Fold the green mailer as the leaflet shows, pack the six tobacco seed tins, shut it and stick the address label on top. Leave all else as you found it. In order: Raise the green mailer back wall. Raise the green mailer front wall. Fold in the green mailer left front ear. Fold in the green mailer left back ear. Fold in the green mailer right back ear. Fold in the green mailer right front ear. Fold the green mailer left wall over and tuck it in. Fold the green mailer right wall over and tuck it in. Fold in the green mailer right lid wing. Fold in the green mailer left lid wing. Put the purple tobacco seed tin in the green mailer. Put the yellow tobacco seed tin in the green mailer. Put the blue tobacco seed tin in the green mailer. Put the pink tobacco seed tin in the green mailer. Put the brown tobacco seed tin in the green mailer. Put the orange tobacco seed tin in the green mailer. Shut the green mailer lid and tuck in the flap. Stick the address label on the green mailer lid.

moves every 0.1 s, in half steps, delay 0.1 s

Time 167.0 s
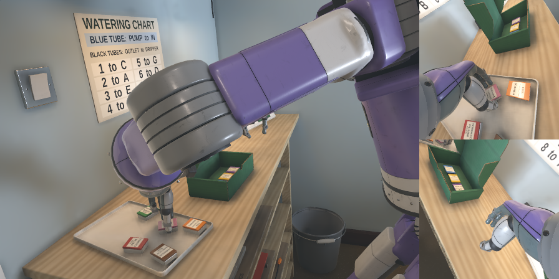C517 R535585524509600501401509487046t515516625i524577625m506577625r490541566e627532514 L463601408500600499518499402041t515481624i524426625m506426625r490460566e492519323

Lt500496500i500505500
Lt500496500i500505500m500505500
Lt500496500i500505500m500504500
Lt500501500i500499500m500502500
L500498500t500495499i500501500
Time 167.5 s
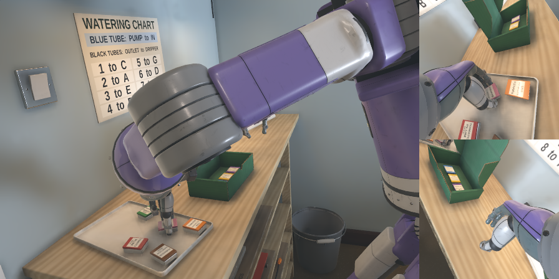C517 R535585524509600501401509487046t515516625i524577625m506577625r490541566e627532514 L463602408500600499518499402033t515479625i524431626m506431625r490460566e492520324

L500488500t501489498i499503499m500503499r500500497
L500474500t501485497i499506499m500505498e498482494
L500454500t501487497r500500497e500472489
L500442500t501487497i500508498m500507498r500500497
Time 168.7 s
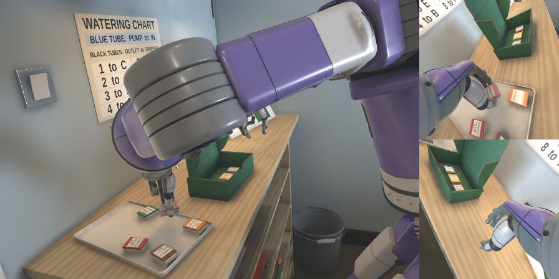C517 R535585524509600501401509487046t515516625i524577625m506577625r490541566e627532514 L469587407500600499529499404031t515476624i523431625m506431625r490458557e494513317

L576466516500460500500
L576476532500458500500
L571482542500458500500
L566488551500460500500e468534565
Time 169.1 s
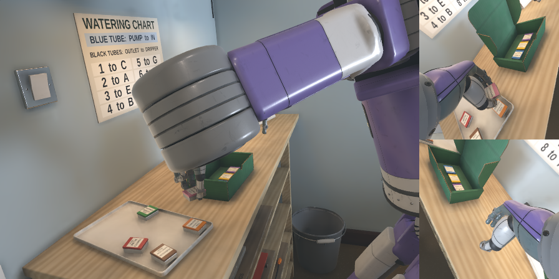C517 R535585524509600501401509487046t515516625i524577625m506577625r490541566e627532514 L485582413500600499556499417031t515476624i523431625m506431625r490457556e494517319

L565492558500460500500e462538587
L563496563500460500500e464546608
L557496565500460500500e472550622
L550498568500460500500e483548632
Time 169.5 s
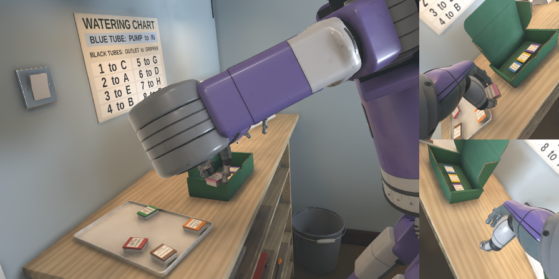C517 R535585524509600501401509487046t515516625i524577625m506577625r490541566e626532514 L499580425501600500578499437031t515476624i523431625m506431625r490457556e487526340

L548500573500462500500e495546640
L546500585500470500500e508538640
L545500594500482500500e517530636
L542498602498492501500e526518626
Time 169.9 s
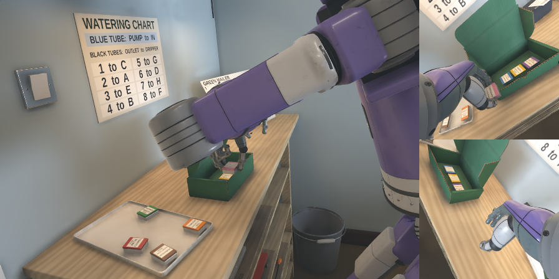C517 R535585524509600501401509487046t515516625i524577625m506577625r490541566e627532514 L508580443501600500590499455031t515476624i523431625m506431625r490457556e488535369

L537500606e530510615
L525498613e535498607
L508502614e534494592
L485508610e533490575
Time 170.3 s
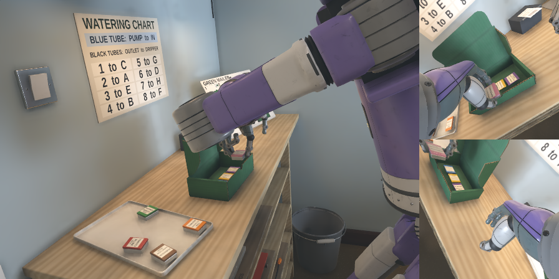C517 R535585524509600501401509487046t515516625i524577625m506577625r490541566e627532514 L514580466501600499590499457031t515476624i523431625m506431625r490457556e495535392

L469526597e530496557
L469558562
L477590529e531552502
L488578507e525552487
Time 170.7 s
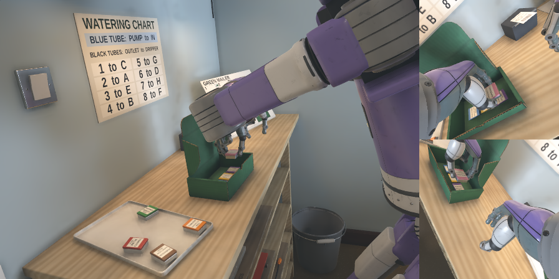C517 R535585524509600501401509487046t515516625i524577625m506577625r490541566e627532514 L509591481501600498590498457031t515476624i523431625m506431625r490457556e502539400

L496550500t500487498i500507499
L497522499
hold
hold
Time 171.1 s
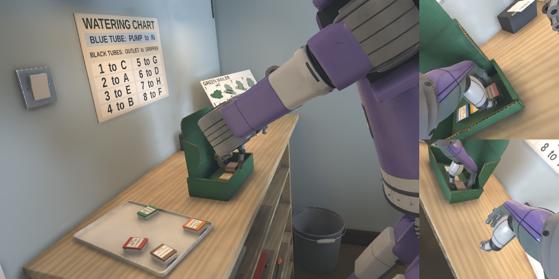C517 R535585524509600501401509487046t515516625i524577625m506577625r490541566e627532514 L508598481501600499590499456031t515477625i524432626m506431625r490457556e504543399

L499502498
hold
hold
Lt500493499i499503499m500503499
L500502500t500501500i500501500m500501500
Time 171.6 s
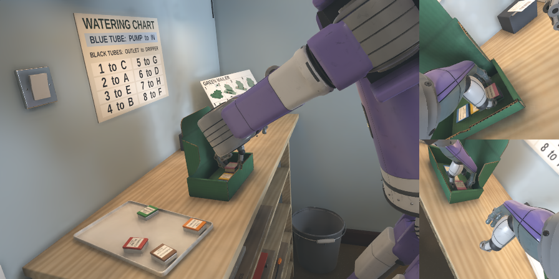C517 R535585524509600501401509487046t515516625i524577625m506577625r490541566e627532514 L508598481500600499590499456031t515477625i524432626m506431625r490457556e504543398

Li500499500m500499500
Lt500501500i500498500m500498500
Lt500501500i500497500m500497500
Lt500502500i500497500m500497500
Lt500507500i500492500m500492500r500501504
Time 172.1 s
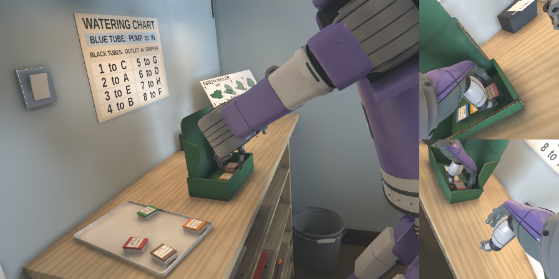C517 R535585524509600501401509487046t515516625i524577625m506577625r490541566e627532514 L508598481501600499590499456037t514479625i524428626m506428625r490457556e504543398

L500498500t500509500i500490500m500491500r500501505
L500486500r500501505
L500468500r500501505
L503436497r500501505
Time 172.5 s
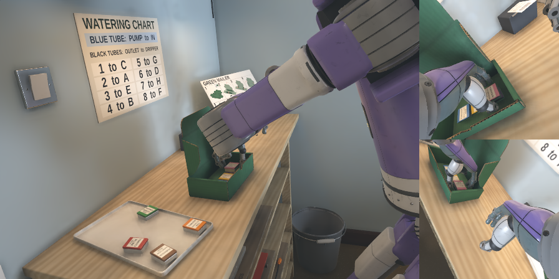C517 R535585524509600501401509487046t515516625i524577625m506577625r490541566e627532514 L508595481501600499590499456054t514488625i524419626m506419625r490459562e504542398

L508412488t501500500e476466499
L517424456e469474478
L520454423e468494453
L508480399e466506428
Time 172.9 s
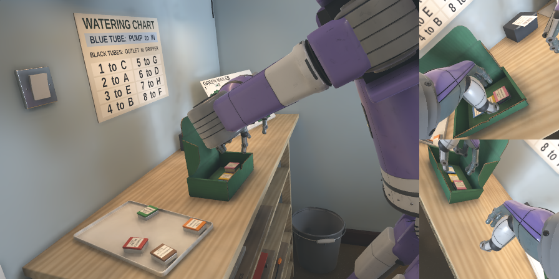C517 R535585524509600501401509487046t515516625i524577625m506577625r490541566e627532514 L511580472500600500590500456055t515488625i524418626m506419625r490460566e498538394

L493496393e466508412
L477502393e466504402
L467504394e469498394
L459504396e475490387
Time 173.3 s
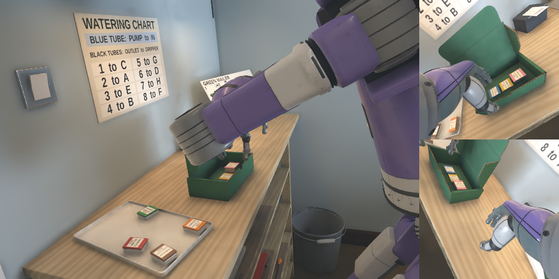C517 R535585524509600501401509487046t515516625i524577625m506577625r490541566e627532514 L506580447500600500590500456055t515488625i524418626m506419625r490460566e491539373

L454502398499502498500e481482380
L450504399499506498500e488476371
L448504405497510499500e499470371
L444506406497512499500e512462367
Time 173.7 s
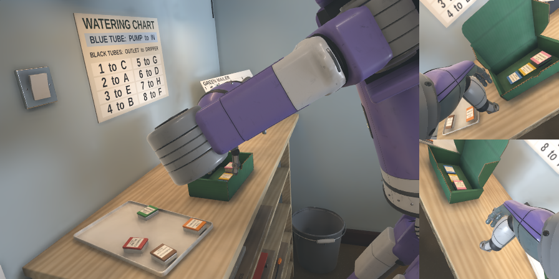C517 R535585524509600501401509487046t515516625i524577625m506577625r490541566e627532514 L495581426501600499587499451055t515488625i524418626m506419625r490460566e488534347

L442508407499510498500e523458372
L440512406499510498500e534456373
L439514409500512500500e542458387
L436516412500512500500e548456400
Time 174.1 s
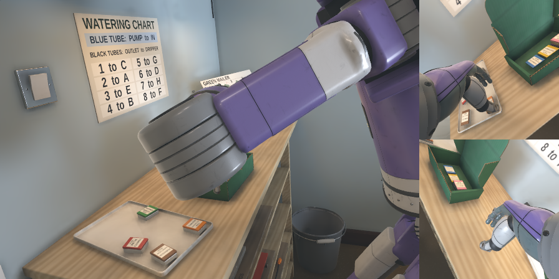C517 R535585524509600501401509487046t515516625i524577625m506577625r490541566e627532514 L484583409501600499584498445055t515488625i524418626m506419625r490460566e495525320

L436520414499510498500
L434524413499510498500
L435532414499512498500
L441544425500512500500
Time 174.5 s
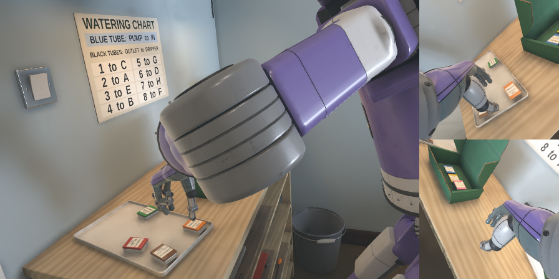C517 R535585524509600501401509487046t515516625i524577625m506577625r490541566e627532514 L471588391503600498579497438055t515488625i524418626m506419625r490460566e505518305

L447552435500510500500
L470536463
L488514487
L497502499
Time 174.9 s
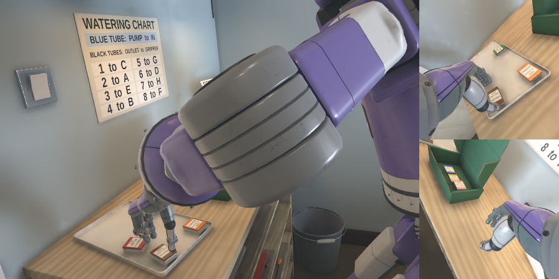C517 R535585524509600501401509487046t515516625i524577625m506577625r490541566e627532514 L463595382503600498576497435055t515488625i524418626m506419625r490460566e507517303

hold
L500500500t500497500i499503500m500503500
L503510501497500499500t500495500i499505500m500505500
L506522500496500495500i500505500m500505500
L506528500496498495500t500495500i500505500m500505500
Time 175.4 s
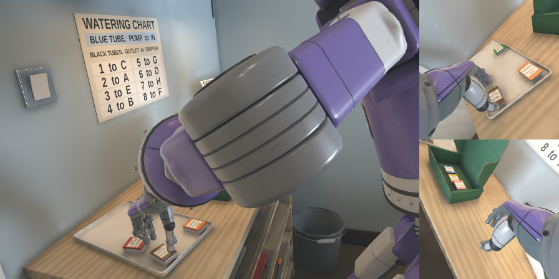C517 R535585524509600501401509487046t515516625i524577625m506577625r490541566e627532514 L464597382504600497576495435046t515484625i523423626m506423625r490460566e507518304

L506526498496498495500t500495500i500505500m500505500
L504516498i500506500m500505500
Lt500498499i500502499m500502499
Lt501492498i500503499m500503499r500500499
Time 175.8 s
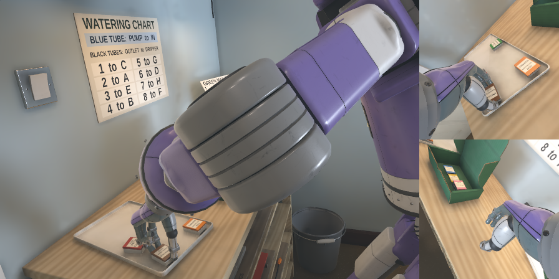C517 R535585524509600501401509487046t515516625i524577625m506577625r490541566e627532514 L464600382506600495576492436043t515484625i524426626m506426626r490460566e506519305

L502502499t501486497i499505499m500505498r500500497
L500492500t501485497
L500476500t501486498i499506499m500506498r500500497
L500454500i500507499r500500497
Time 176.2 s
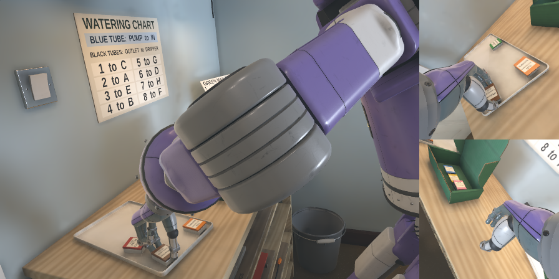C517 R535585524509600501401509487046t515516625i524577625m506577625r490541566e627532514 L465600382506600495576492436042t515482624i523425625m507425625r490459563e506519304

L500442500e503470490
L500460500r500500497e500478496
L500484500
Lr500499497
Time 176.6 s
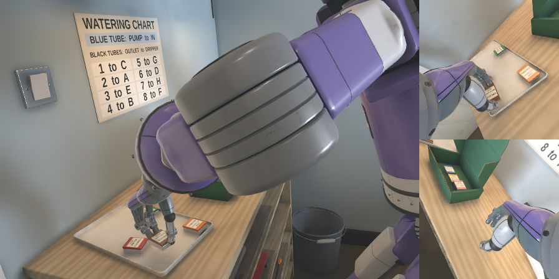C517 R535585524509600501401509487046t515516625i524577625m506577625r490541566e627532514 L465590382506600495576492436042t515482624i524426625m507426625r490459559e507514302

hold
L502496506
L519480535500496500500r500499499
L537462569500490500500
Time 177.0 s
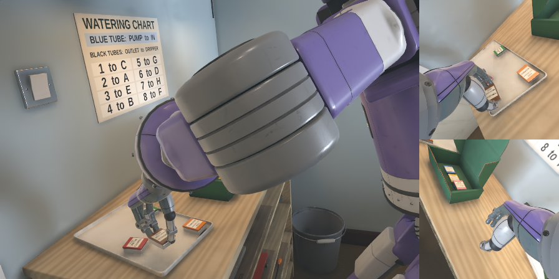C517 R535585524509600501401509487046t515516625i524577625m506577625r490541566e627532514 L465590383506600495576492436042t515482624i524426625m507426625r490458557e506515304

L552466589500488500500
L561480596500488500500
L565492594500488500500e447534580
L567494594500488500500
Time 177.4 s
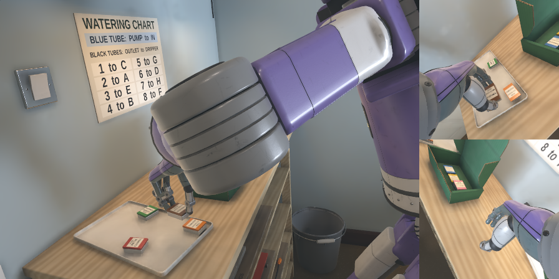C517 R535585524509600501401509487046t515516625i524577625m506577625r490541566e627532514 L477584402507600496582492443042t515482624i524426625m507426625r490458557e496521317

L569496593500488500500
L570498592500490500500
L572498596500490500500e471542629
L565500594500488500500e483534632
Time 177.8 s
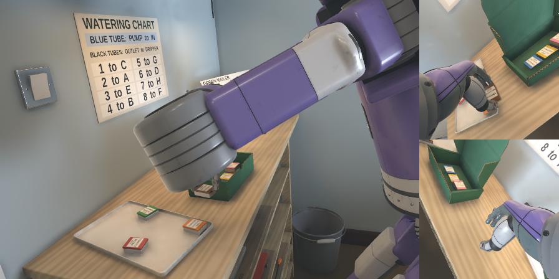C517 R535585524509600501401509487046t515516625i524577625m506577625r490541566e627532515 L491583421507600496586492450042t515482624i524426625m507426625r490458557e488530341

L561500600500490500500e494532637
L555500601499492498500e507528631
L546500606e516520628
L534498609e521510619
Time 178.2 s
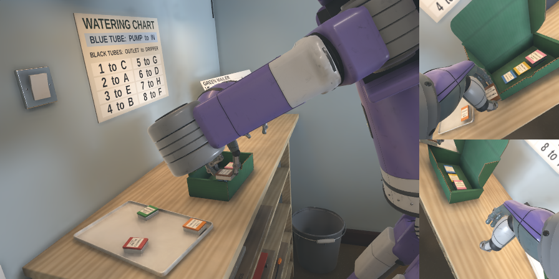C517 R535585524509600501401509487046t515516625i524577625m506577625r490541566e627532515 L504583443508600496590491456042t515482624i524426625m507426625r490458557e489536369

L512500612501500502500e524500607
L487508605e524496585
L474542580e525508555
L474576543e522524521
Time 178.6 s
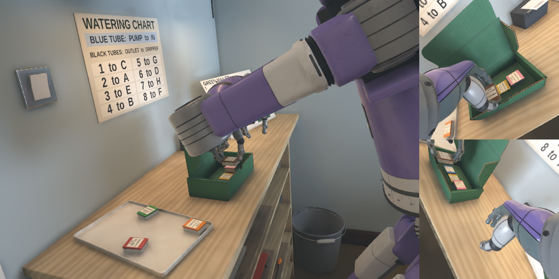C517 R535585524509600501401509487046t515516625i524577625m506577625r490541566e627532515 L505584465507600496590492457042t515482624i524426625m507426625r490458557e494536387

L483572516
L493544503
L497522499
hold
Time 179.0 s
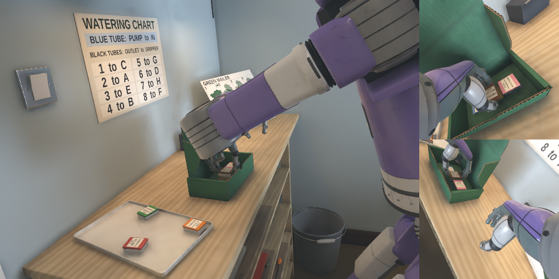C517 R535585524509600501401509487046t515516625i524577625m506577625r490541566e627532514 L502597469507600496590492457042t515482624i524426625m507426625r490458557e497540388

hold
L499506498t501490499i499505499m499505499r500499499
Lt500497500i500502500m500502500r500500499
Lt500501500i500499500m500499500r500501500
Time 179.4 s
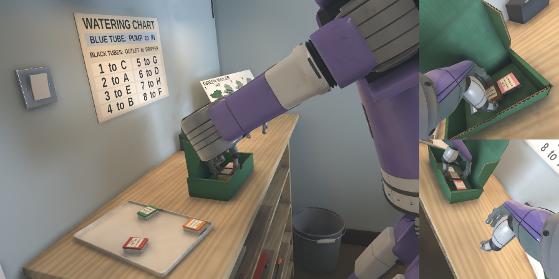C517 R535585524509600501401509487046t515516625i524577625m506577625r490541566e627532514 L502597469507600497590492456043t515483624i524426625m506426625r490457556e497541388

Lt500501500i500498500m500498500r500501501
Lt500501500i500498500m500498500r500500501
Lt500502500i500497500m500497500
Lt500505500i500494500m500495500r500500501
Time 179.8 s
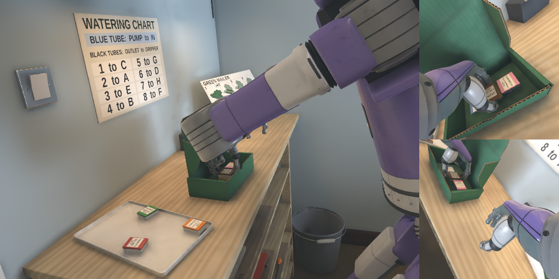C517 R535585524509600501401509487046t515516625i524577625m506577625r490541566e627532514 L502598469507600497590492456047t515485624i524423625m507423625r490458557e497541388

L500498500t500506500i500492500m500493500r500501505
L500486500r500502506
L500468500r500502506
L505436496r500501504
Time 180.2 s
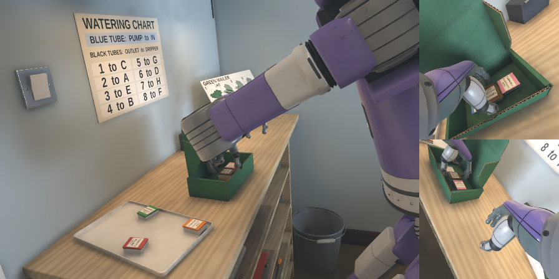C517 R535585524509600501401509487046t515516625i524577625m506577625r490541566e627532514 L502594469507600497590492456059t515490624i524416625m507417625r490460563e496540388

L514414486m500499500r500500503e478464500
L530424457e477472481
L542458424e481492458
L531484403e482506434
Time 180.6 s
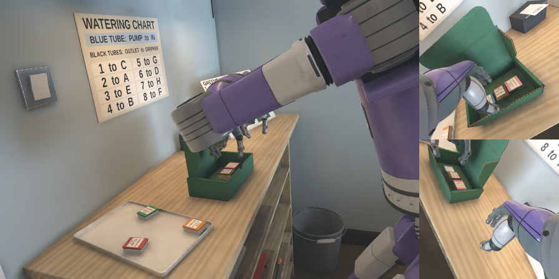C517 R535585524509600501401509487046t515516625i524577625m506577625r490541566e627532514 L508580461507600497590493456060t515491624i524416625m507416625r490460566e492535383

L509498390e479506411
L483504390e480498394
L465504389e483488379
L453502396497504499500e489478375
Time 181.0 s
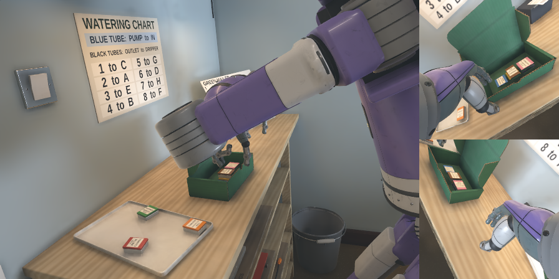C517 R535585524509600501401509487046t515516625i524577625m506577625r490541566e627532514 L506580438507600497590493456060t515491624i524416625m507416625r490460566e488535362

L444502400497506499500e499470366
L436502403499506498500e510464366
L433506411499506498500e522462374
L428518419500506500500e530466388
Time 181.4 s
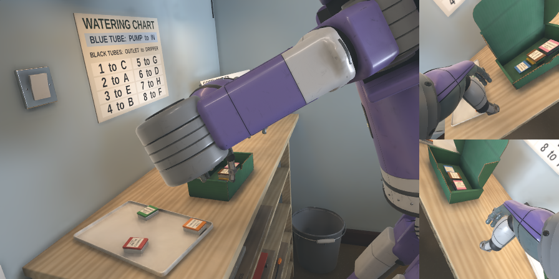C517 R535585524509600501401509487046t515516625i524577625m506577625r490541566e627532514 L493581417508600496588492452060t515491624i524416625m507416625r490460566e489528334

L426532426500506500500
L443562446500506500500
L462580466500504500500
L482560483
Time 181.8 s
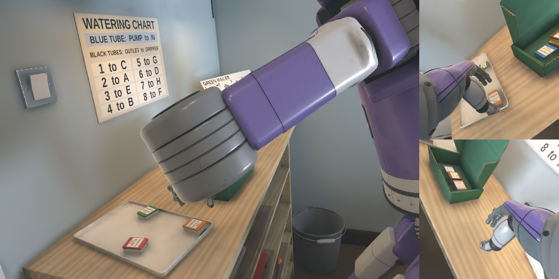C517 R535585524509600501401509487046t515516625i524577625m506577625r490541566e627532514 L480594405508600496585491449060t515491624i524416625m507416625r490460566e496527320

L496522495
L500502500501500502500
hold
hold
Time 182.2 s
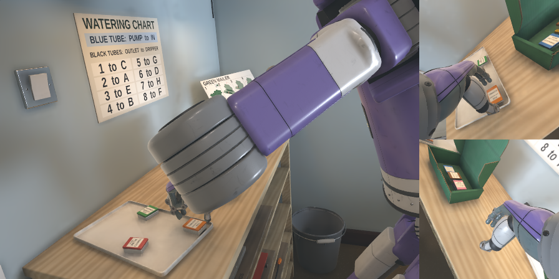C517 R535585524509600501401509487046t515516625i524577625m506577625r490541566e627532514 L480595405507600496585492448060t515491624i524416625m507416625r490460566e496528320

L500512500t500497500i500503500m500503500
L500522500t500495500i500505500m500505500
L500528500t500495500i500505500
L500524500500502500500t500496500i500505500m500505500
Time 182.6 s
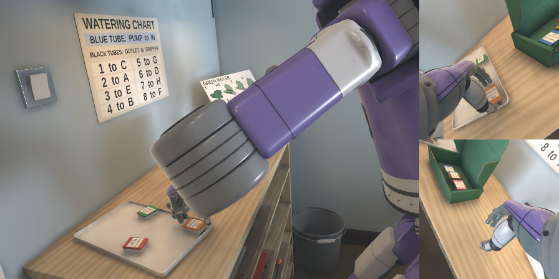C517 R535585524509600501401509487046t515516625i524577625m506577625r490541566e627532514 L480599405507600496585492449052t515487624i524420625m507420625r490460566e497529320

L500516500t500496500i500505500m500505500
L500506500t500496500i500505500
Lt500496500i500505500m500504500
Lt500501500i500505500m500504500
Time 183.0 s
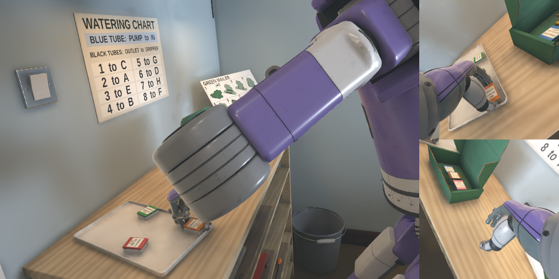C517 R535585524509600501401509487046t515516625i524577625m506577625r490541566e627532514 L480601405507600496585492448044t515484625i524425626m507425625r490460566e497530320

Lt500499500i500501500m500499500
L500498500t500494499i499502499m500501499
L500488500t501487498i499503499m500502499r500500497
L498474501t501485498i499506499m500506499e494484500
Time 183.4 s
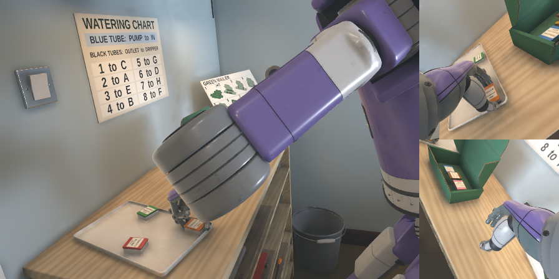C517 R535585524509600501401509487046t515516625i524577625m506577625r490541566e627532514 L480600405507600496585492448043t515483624i524426625m507425625r490460565e497530320

L498454501t501487498r500500497e492474497
L500444500i499508499m499507499r500500497e495474493
L500458500e497482497
Lr500500497
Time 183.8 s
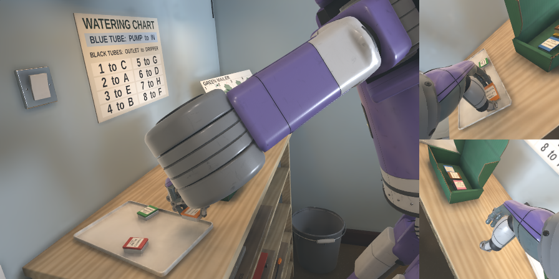C517 R535585524509600501401509487046t515516625i524577625m506577625r490541566e627532514 L480591405507600496585492448042t515482624i523426625m506426625r490460561e496525319

hold
Lt501487498r500499497
L503494503
L515464515500496500500
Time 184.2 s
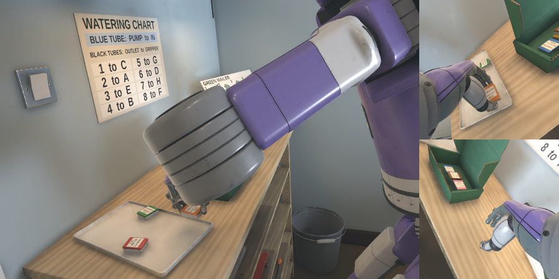C517 R535585524509600501401509487046t515516625i524577625m506577625r490541566e627532514 L480589405507600496585492448042t515482624i523426625m506426625r490459557e496525319

L533436532500494500500r500499498
L554446553500494500500
L570476571498494501500e465524592
L573494582497494499500e467534615
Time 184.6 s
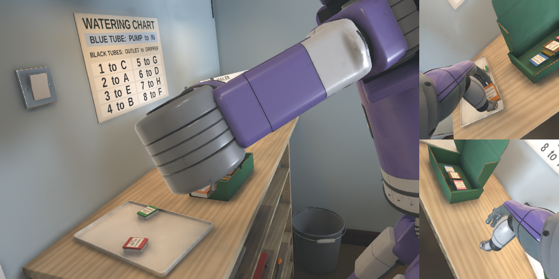C517 R535585524509600501401509487046t515516625i524577625m506577625r490541566e627532514 L493580418507600496588492452042t515482624i523426625m506426625r490458556e490527331

L571498588500494500500e475536627
L563500591500494500500e486536629
L555500596500494500500e498530631
L536498602e507518622
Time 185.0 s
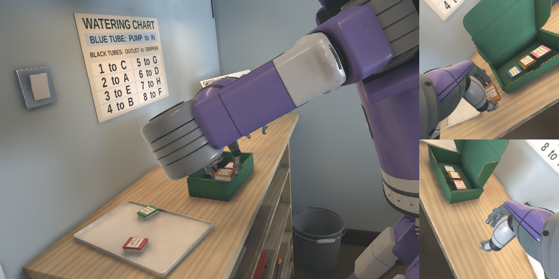C517 R535585524509600501401509487046t515516625i524577625m506577625r490541566e627532515 L504580435507600497589492456042t515482624i523426625m506426625r490458556e487534358

L509500600e511506601
L473506593e508498572
L448522580t500487498i500507499r500499500e507498549
L451558550e511514521
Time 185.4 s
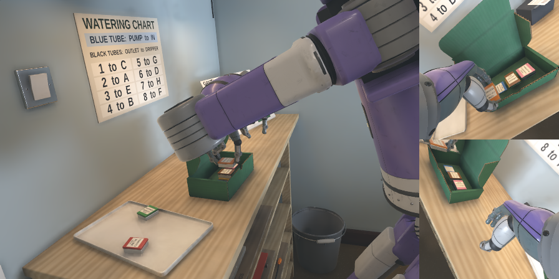C517 R535585524509600501401509487046t515516625i524577625m506577625r490541566e627532515 L501582454508600496590491457042t515482624i524426625m506426625r490458556e489534375

L471586523e516530502
L487578505
L495548498
L498524496
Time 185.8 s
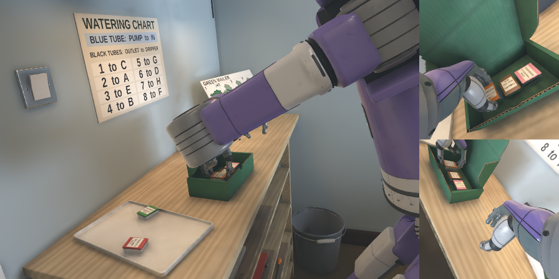C517 R535585524509600501401509487046t515516625i524577625m506577625r490541566e627532514 L497596457507600496590492456042t514482624i524426625m506426625r490457556e492540376

L499508498
hold
hold
L500502500t500490499i499505499m500505499
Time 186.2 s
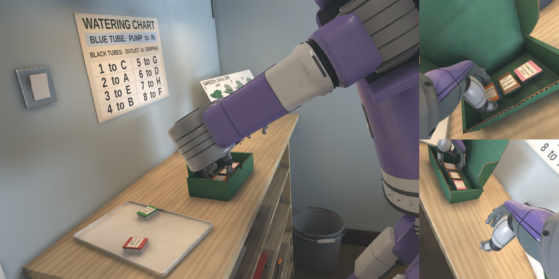C517 R535585524509600501401509487046t515516625i524577625m506577625r490541566e627532514 L497597457507600497590492456042t514482624i524426625m506426625r490457556e492540376

Lt500497500i500502500m500502500
L500502500t500501500i500499500m500499500
Lt500501500i500498500m500498500
Lt500501500i500498500m500498500
Lt500502500i500497500m500497500
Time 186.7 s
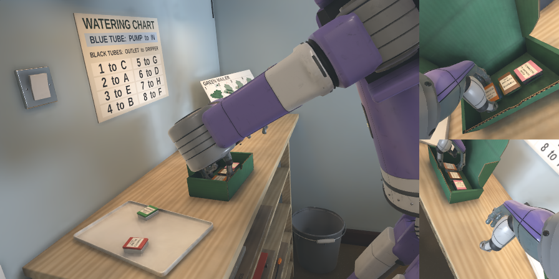C517 R535585524509600501401509487046t515516625i524577625m506577625r490541566e627532514 L497598457507600497590492456046t514484624i524424625m506424625r490457556e492540376

Lt500505500i500494500m500495500r500501502
L500498500t501503500i500495500r500501505
L500486500r500503506
L502470499r500502506
